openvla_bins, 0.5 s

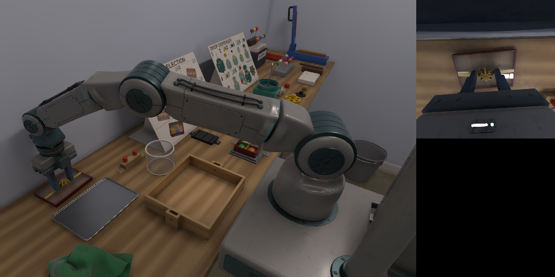R -456 134 840, -6 82 56, 44 -49 76, 41. Base. Camera 636, 6 -82 -56

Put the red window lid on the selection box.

128 128 128 128 128 128 75 128 128 128
